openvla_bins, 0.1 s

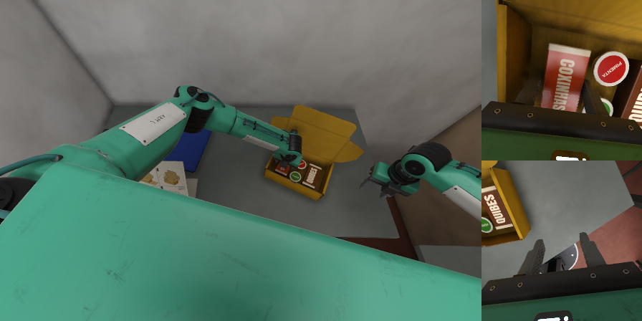R 443 100 652, 0 48 88, 87 43 -23, 55. L 200 17 892, 9 33 94, 88 41 -23, 61. Base. Camera 816, 0 -49 -87

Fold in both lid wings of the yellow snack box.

128 128 128 128 128 128 128 127 119 112 128 128 128 142 128 128 128
